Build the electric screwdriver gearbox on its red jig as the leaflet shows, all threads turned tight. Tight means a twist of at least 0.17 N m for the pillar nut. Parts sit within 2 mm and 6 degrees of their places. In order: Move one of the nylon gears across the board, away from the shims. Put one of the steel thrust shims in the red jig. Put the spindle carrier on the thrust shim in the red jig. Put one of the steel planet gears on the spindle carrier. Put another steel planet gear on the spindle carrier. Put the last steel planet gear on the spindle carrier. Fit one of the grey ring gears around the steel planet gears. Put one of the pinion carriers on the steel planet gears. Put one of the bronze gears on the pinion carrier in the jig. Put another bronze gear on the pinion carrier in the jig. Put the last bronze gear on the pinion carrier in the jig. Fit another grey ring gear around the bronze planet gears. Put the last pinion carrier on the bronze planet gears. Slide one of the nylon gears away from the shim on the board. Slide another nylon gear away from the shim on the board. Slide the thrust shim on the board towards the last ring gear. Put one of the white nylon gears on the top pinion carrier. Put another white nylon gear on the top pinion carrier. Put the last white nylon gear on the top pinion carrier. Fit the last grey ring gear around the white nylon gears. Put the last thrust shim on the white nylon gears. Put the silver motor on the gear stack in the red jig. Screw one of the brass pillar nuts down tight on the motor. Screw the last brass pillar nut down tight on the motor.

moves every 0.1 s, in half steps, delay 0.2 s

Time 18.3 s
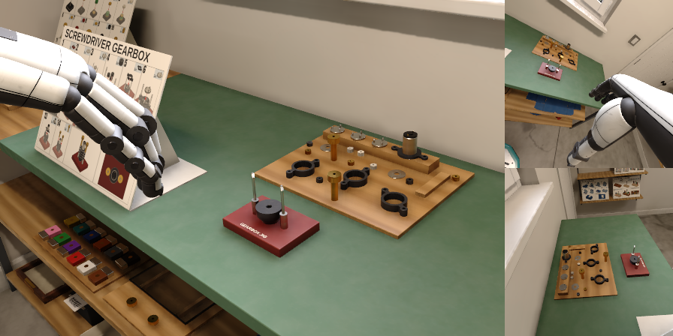C530 R449573359500600500593500538136t521485675i530648677m506649678r482650673l460647646e332492392

hold
B503497503
B509490512
B518481524
B527471536
B535464544
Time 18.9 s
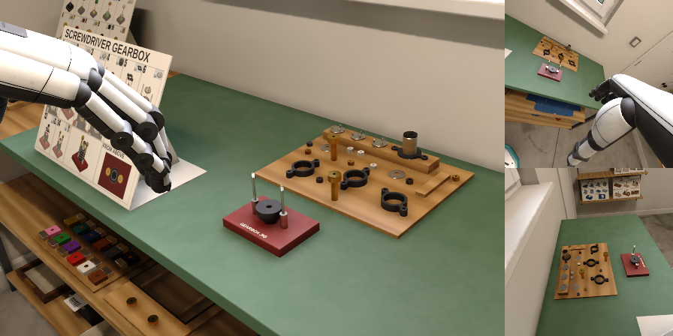C530 R452573360501600499592499540136t521484675i530648677m506649678r482650673l460647646e334492391

B540459551
B543456555
B543456556
B543457555
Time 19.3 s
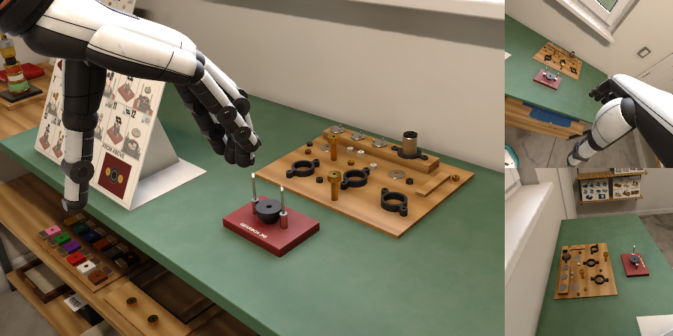C530 R471573367501600500586499551136t521484675i530648677m506649678r482650673l460647646e351492383

B539461551
B534466544
B526473535
B517482523
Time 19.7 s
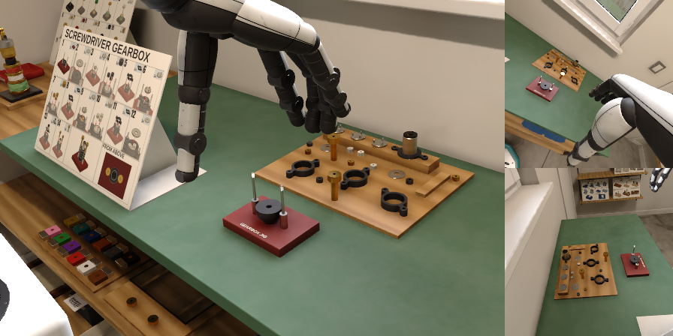C530 R498573381500600500576500565136t521484675i530648677m506649678r482650673l460647646e374492376

B508491511
hold
hold
hold
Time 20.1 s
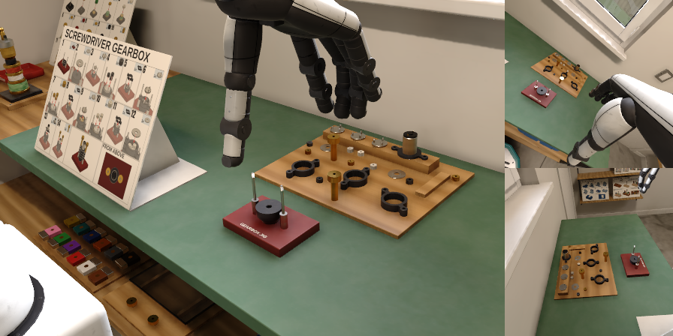C530 R506573387500600499572500570136t521484675i530648677m506649678r482650673l460647646e385492374

hold
hold
R500506500e500506500
R500518500e500520500
R500534500e500534500
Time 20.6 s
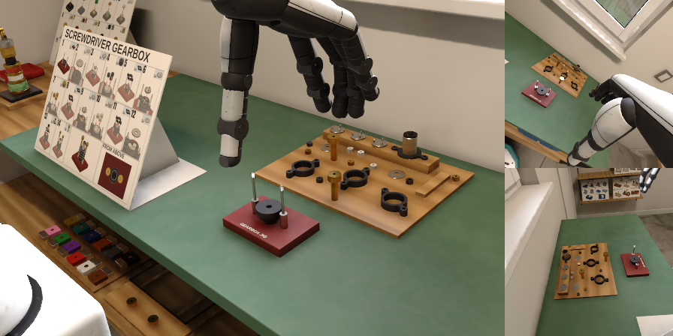C530 R505573387501600500572500569136t521484675i530648677m506649678r482650673l460647646e384492374

R500546500e500540500
R500552500e503540500
R500546500e500542500
R500540500e500542500
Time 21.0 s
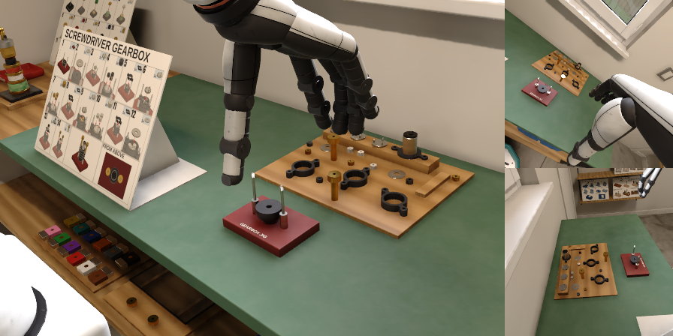C530 R505580387501600500572500569136t521484675i530648677m506649678r482650673l460647646e384498374

R500540500e500542500
R499540502e500540500
R499538502e498540499
R500538500e500540500
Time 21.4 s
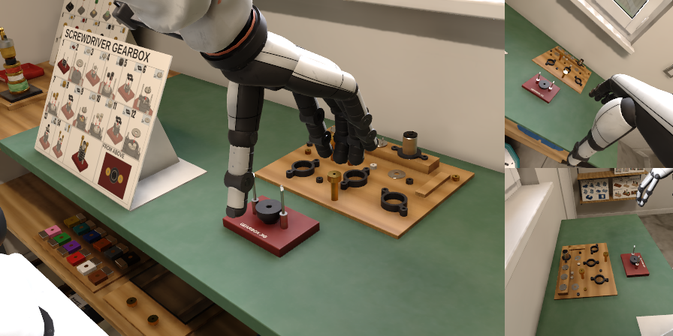C530 R505590387501600500572500569136t521484675i530648677m506649678r482650673l460647646e385507374

R500534500e499542502
R500520500e497534500
hold
hold
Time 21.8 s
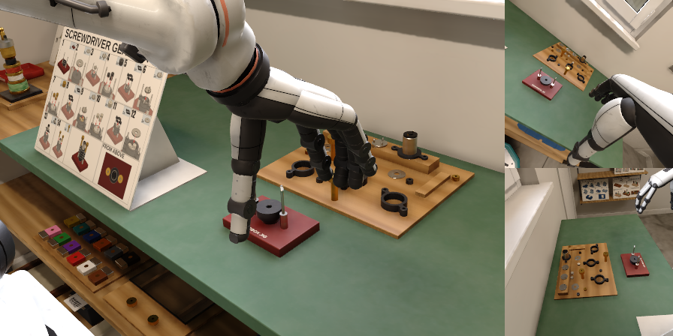C530 R505599387501600500572500569136t521484675i530648677m506649678r482650673l460647646e385516374

hold
hold
hold
Rm500499500
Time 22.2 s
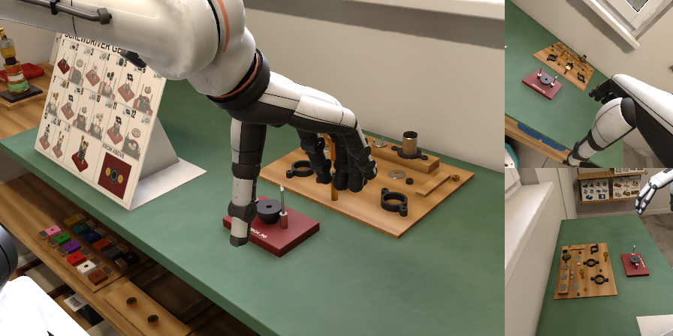C530 R505599387501600500572500569136t521484675i530648677m506649678r482650673l460647646e384518374

Ri498500500m500483501r500491501l500499501
Ri495500500m500438481r500454496l502475509
Ri493500499m502420447r502415462l507431500
Ri494500499m503440437r503425433l510413463
Rm502477455r502463432l506442435
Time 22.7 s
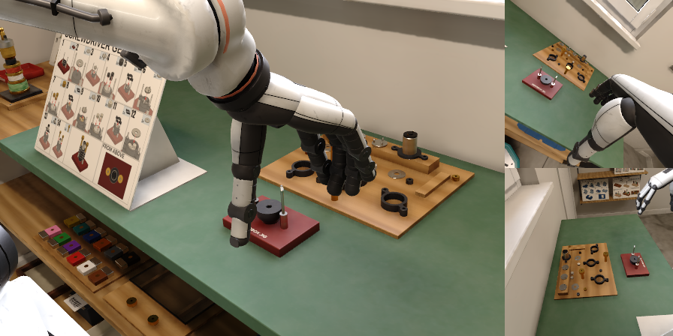C530 R505599387501600500572500569129t521485675i528648677m505621676r482632674l461640649e384518374

Rm501495482r501493462l502482444
Rm501499492r501499487l500500474
Rm501500494r501500497l501500497
Rr501500498l501500497
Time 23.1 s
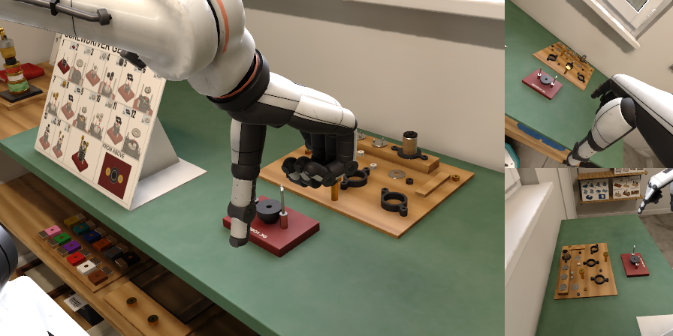C530 R505599387501600500572500569099t521484675i522648676m508562612r485558602l469553600e384518374

Rr500500498
R502498501t500503501i500490502
R508494513t500508501i500484502
R518490530502502501500t500511501i500483501
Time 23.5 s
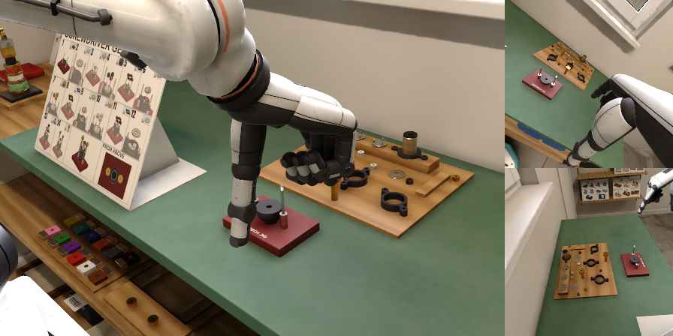C530 R505599387501600500572500569099t521484675i522648676m509562605r486557595l470555587e384518374

R530502554t500512500i500487500
R543518573502504501500t500512500i500487500
R547530581502504501500t500513500i500487500
R548534584503504500500t500513500i500487497
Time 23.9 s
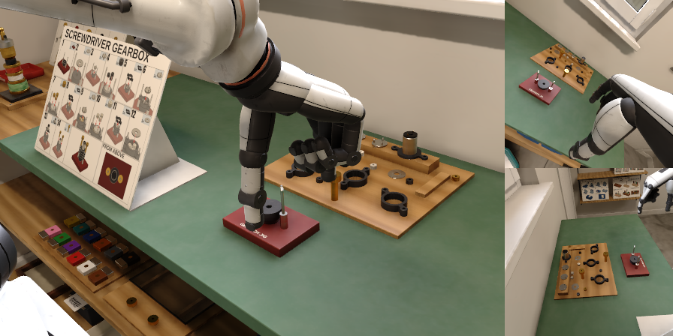C530 R509598393500600500573500569077t522496677i522628678m509562605r486557594l470555585e388517372

R546536583504504498500t500512500i500488489
R547538581504504498500t500511500i501488481
R546538583504506498500t500510496i502489483
R546538583505506496500t500510490i502489491
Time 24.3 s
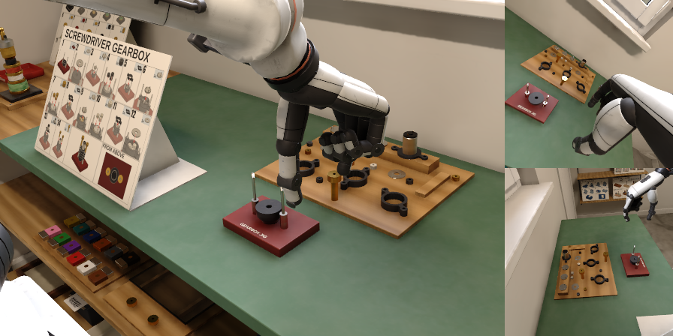C530 R518605409497600500574502567055t522511677i522612676m509562605r486557594l470555585e401516371

R547538581505504496500t501510482i501496497
R547538581504504498500t500507486i500496500
R546538583504504498500t501508489
R546536583504506498500t500505498i500499500
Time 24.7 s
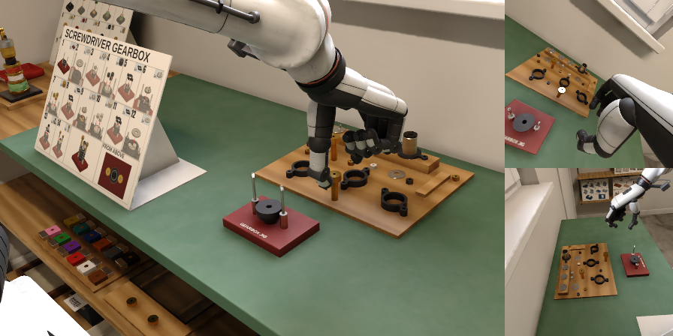C530 R530614429497600502577501564031t522527666i524596657m509562605r486557594l470555585e417516375

R546536580t500504500i501495498m500500498r500500498l500501498
R547536581505504496500t500498498i500500499m499500500r500501500l501500500
R547540581507504498500t501501497r500500501
R543538576504504498500
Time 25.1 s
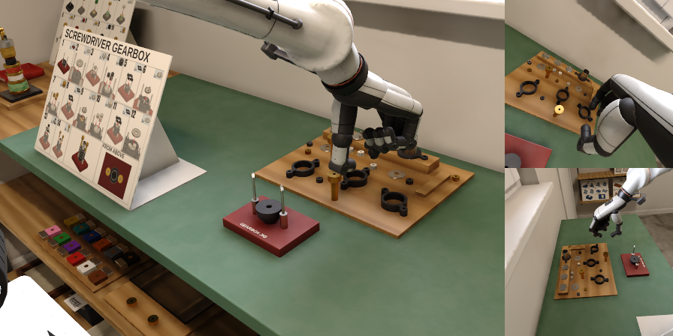C530 R540622447496600503579502562022t523534658i524594656m509562605r486557593l470555584e432521383

R541540572504504498500t501505499m500500501
R539544568504504498500t501506499i501496499m500500499r500500498l500500499
R527546547504504498500t501503500i500500501m500501500r500501500l500501500
R516538526t500502499i500498499m500500499r500500499l500500499
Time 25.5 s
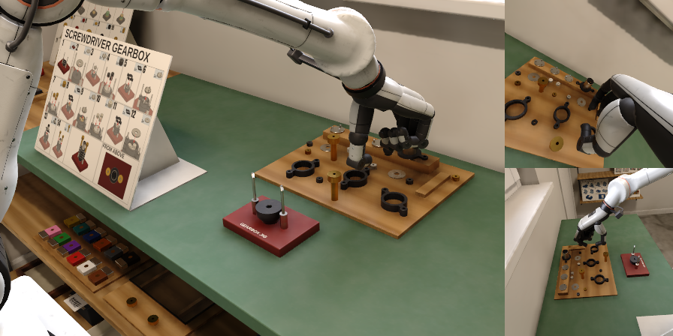C530 R549630462495600504580501560022t523535655i524595656m508561605r486557594l470555585e445528393

R506520509505502496500t500499501i500501501m500500501r500500501l500500501
R500506503i500501500
hold
hold
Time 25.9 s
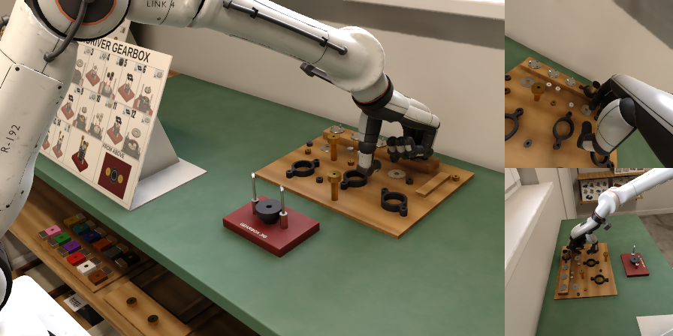C530 R555639471495600506581500558017t524539654i524594656m508562605r486557593l470555584e451533398

hold
Rl500500499
hold
R497496498
Rl501500500
hold
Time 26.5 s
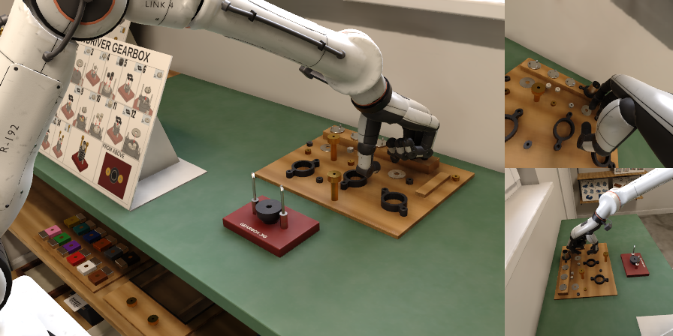C530 R555639471496600507581499558019t524538655i525595656m508562605r486557594l469555584e451533397

hold
R503514492
R505530489
R504536491
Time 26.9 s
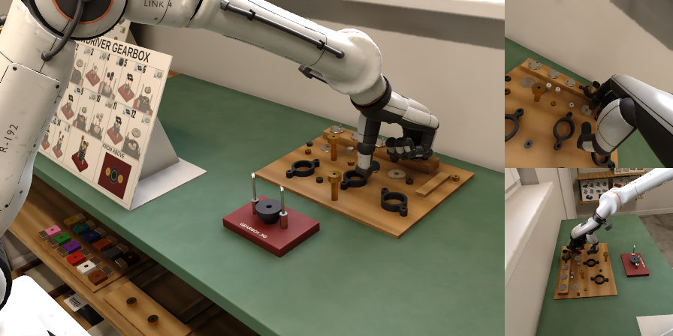C530 R555639471496600507581499558019t524538655i525595656m508562605r486557594l470555585e451533397

R501528496
R500520497
R500514497
hold
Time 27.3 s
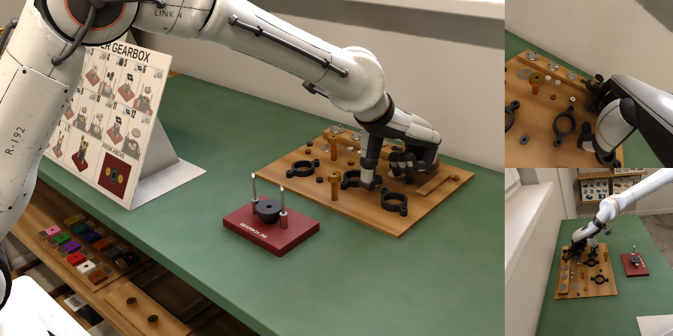C530 R555646470496600507581499558019t524538655i525595656m508562605r486557594l470555585e454535398

R497506498
Ri499501502
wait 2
R497504498i499501502
R498502496
R493502490t500500499
R489504482i499502502
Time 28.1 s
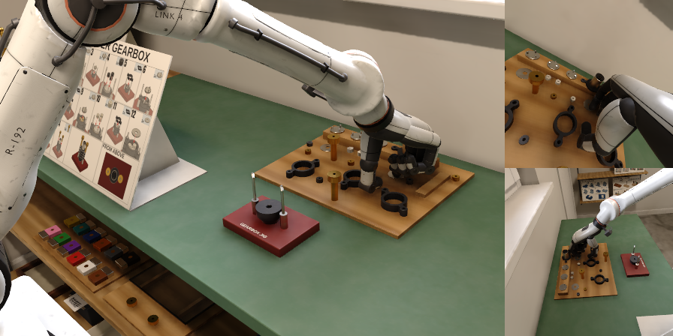C530 R556646470497600508581498558018t524538655i524594656m509561605r486557594l470555585e454535398

R484504478
R484504478
R484504478
R485502479t500500501
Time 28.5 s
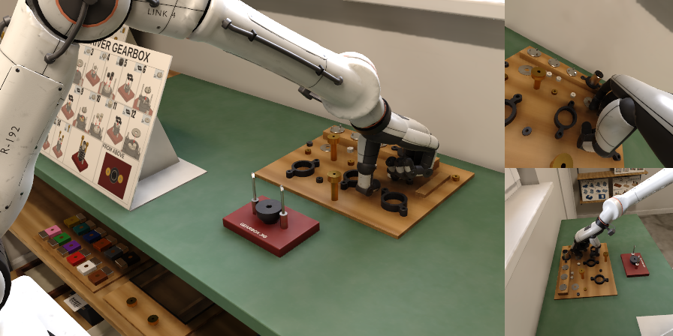C530 R554646467497600508581498558018t524538654i524595657m509561605r486557594l470555585e452534397

R485504479
R487502481
R491492489i500499500
R500482500499502502500
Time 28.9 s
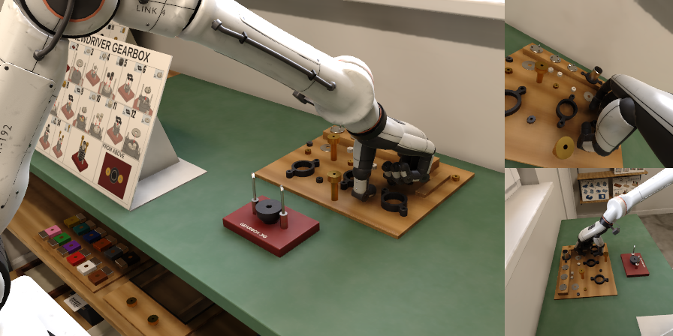C530 R551646463497600508581498558019t524538655i524596657m509562605r486557594l470555585e450532395

R514474518499504502500i500499499
R524472528
R524478528500504500500
R520482524
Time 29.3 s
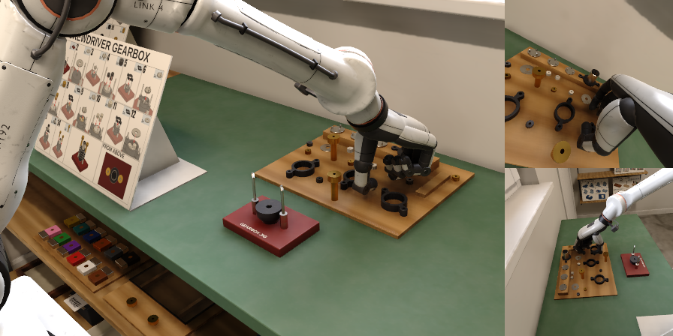C530 R553643465496600507583499556019t524538655i524595657m509561605r486557594l470555585e449531394

R509488511
hold
R498496499
hold
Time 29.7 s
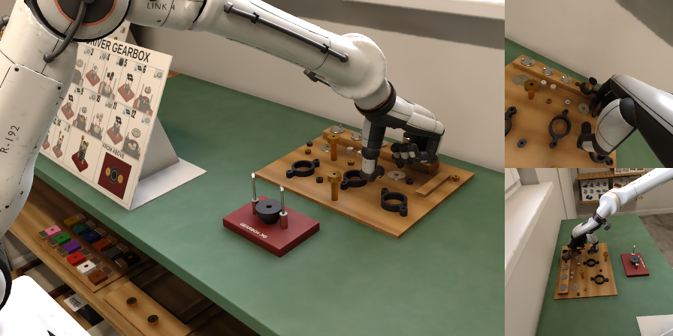C530 R556640469496600507583499555019t524538655i524595657m509561605r486557594l470555585e452533397

hold
hold
R499486502498508499500t500505500i501494500
R496476505498516499500
R494472508498524499500i501494500
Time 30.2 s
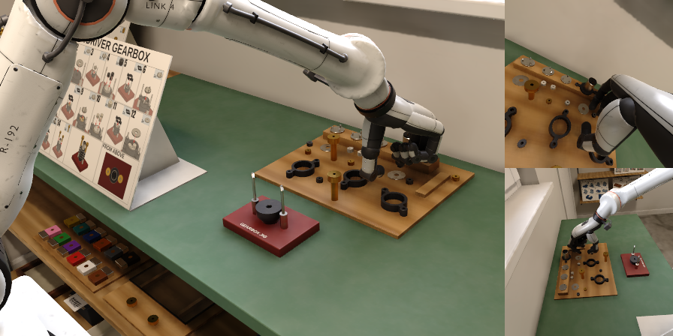C530 R556640469496600507584499555018t524539655i524595657m509561605r486557594l470555585e452533397

R493478510497530500500i500496500
R495478511496534499500t500501500
R493478512497536498500t500502499
R493478512497536498500t500499499i500498499
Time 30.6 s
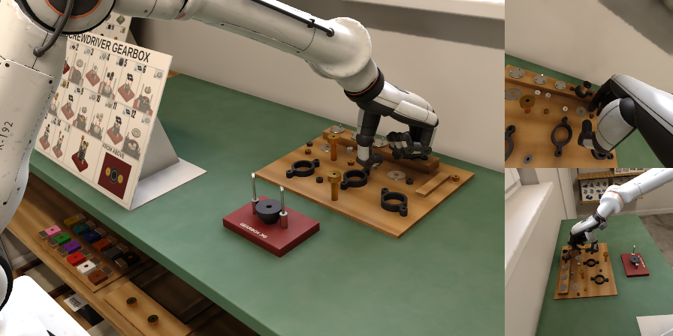C530 R555635470497600507591500540011t524543655i525589657m509561605r486557594l470555585e448531398

R495478511496536499500t500502499i501495498m500500498r500500498l500500499
R495478514496536499500t500499500i500499499m500501500r499500500l500500501
R495478514496536499500t500503500i500497499m500501500r500500499l500500499
R495478511496536499500t500502501i500501501m500501502r500500501l500500501
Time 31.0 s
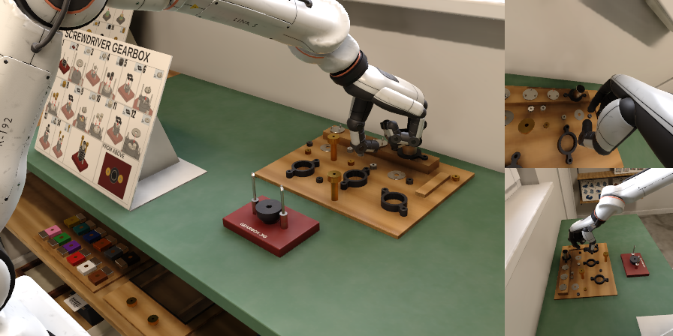C530 R555631473499600506599500514009t524544654i525587657m509561605r486557594l470555584e445531401

R495478511497536498500m500500501
R493480512496536499500i500501500
R493480512497536500500
R493480512497534500500
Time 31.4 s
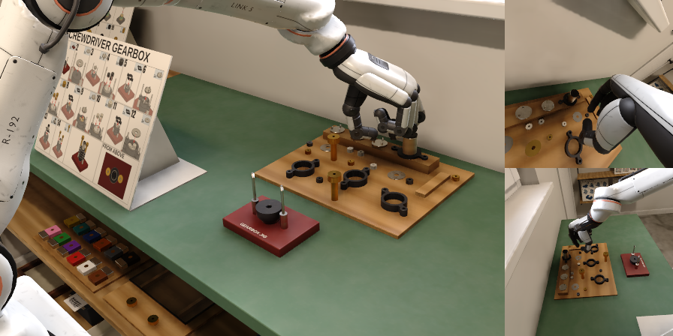C530 R554626475502600505599499487006t525546655i525586657m509562605r486557594l469555585e445533406

R495480511496534502500
R495480514496536502500
R496480512496536502500
R495480511496534502500
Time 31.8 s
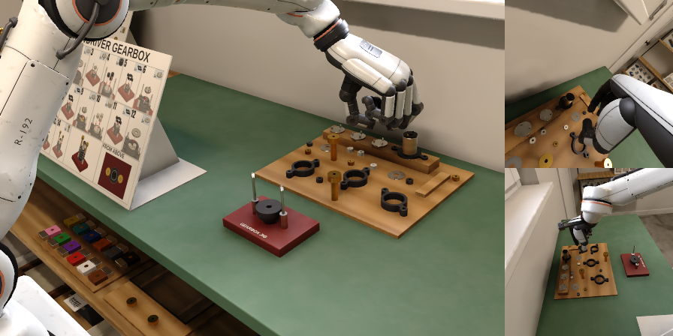C530 R553622478502600503591499458006t525547655i525587656m509562605r486557594l469555585e447538413

R495480511497534500500
R495480511497536500500
R495482511498534503500
R495486511498530503500
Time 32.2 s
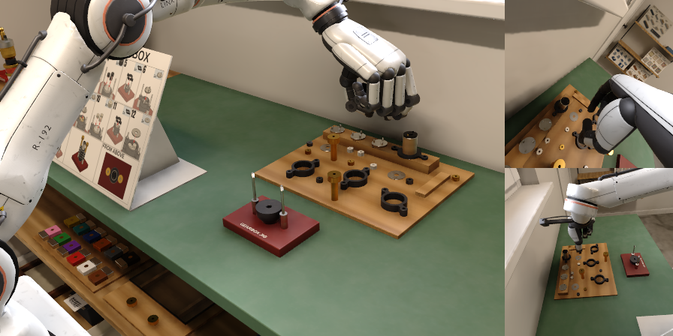C530 R552617481503600501576499435006t525547655i525587656m509562605r486557594l469555585e451547421

R496488509498528503500
R497494508498522503500
R496514502495518506500
R490522490492512507500
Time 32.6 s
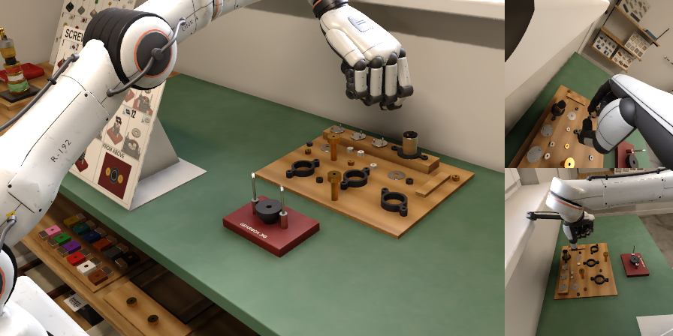C530 R552613484503600501560499420006t524547655i525587656m509562605r486557594l469555585e456560429

R490522490495506506500
hold
hold
hold
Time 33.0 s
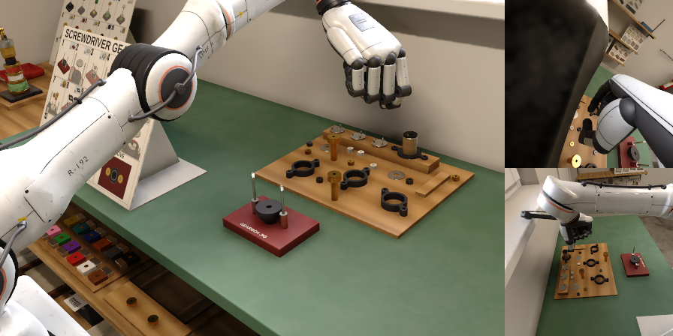C530 R552614486503600503555501417006t524547655i525587656m509562605r486557594l469555585e460575434

R482506474
R478500472
R474498468
R468498466
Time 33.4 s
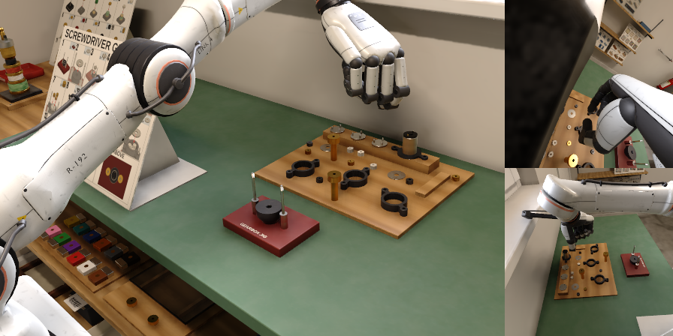C530 R550613484501600501554501416006t524547655i525587656m509562605r486557594l469555585e460573434

R464500464
R464502464
R471508472
R480514480
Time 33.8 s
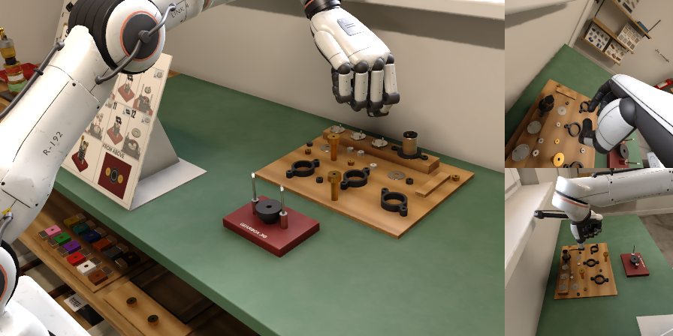C530 R544613477500600500555499416006t524547655i525587656m509562605r486557594l469555585e453553426

R488510489
R495504494
hold
hold
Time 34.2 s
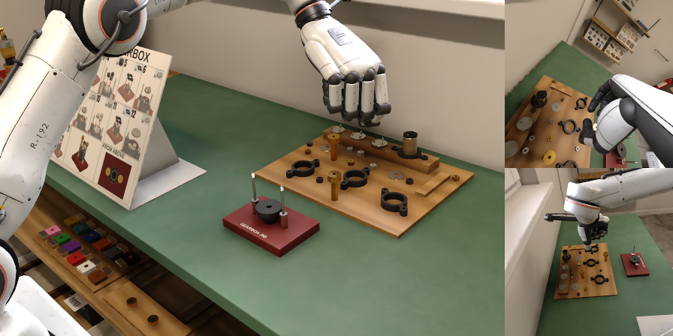C530 R540616473500600499555499416006t524547655i525587656m509562605r486557594l469555585e449546422

R501522498500494500500
R503548502500488500500
R510568510500486500500
R519570519501486498500
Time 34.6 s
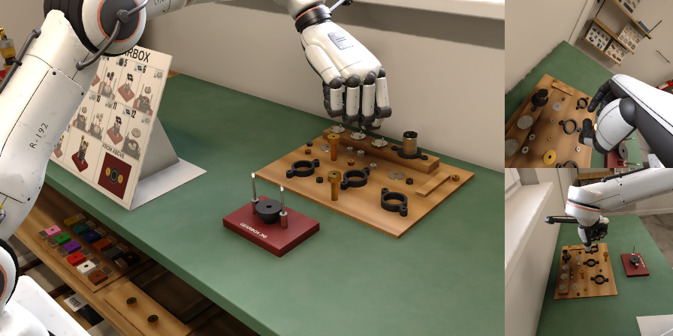C530 R540619473500600499557499418006t524547655i525587656m509562605r486557594l469555585e449546422

R528560526501488498500
R535544533501492498500
R537530534
R533520529
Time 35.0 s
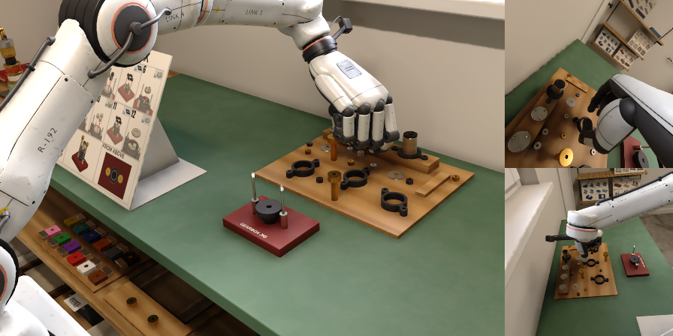C530 R544632477500600499564499423006t524547655i525587656m509562605r486557594l469555585e451550424

R520508517
R506500505
hold
hold
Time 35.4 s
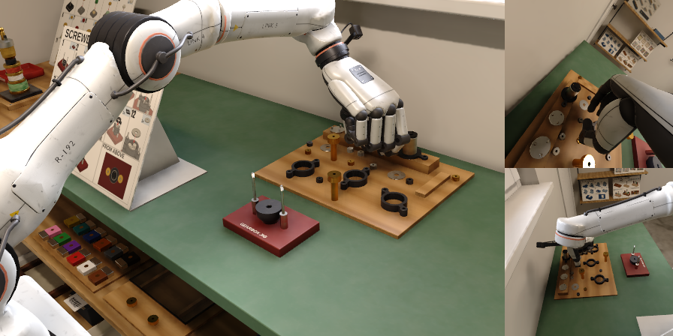C530 R551637484500600498565499424006t524547655i525587656m509562605r486557594l469555585e457562430

R503512500
R505526504
R503532502
R501528498
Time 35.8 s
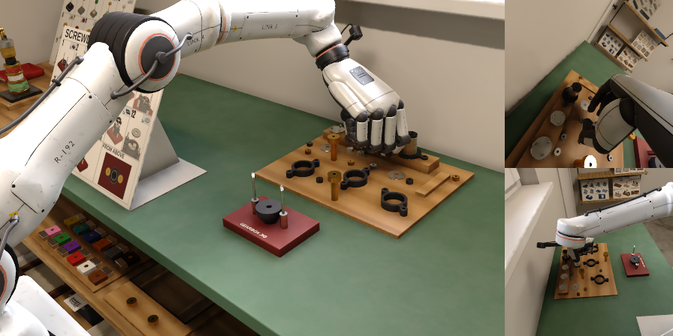C530 R551639484501600499565499424006t524547655i525587656m509562605r486557594l469555585e457562430

R500522497
R498516499
R498506499
hold
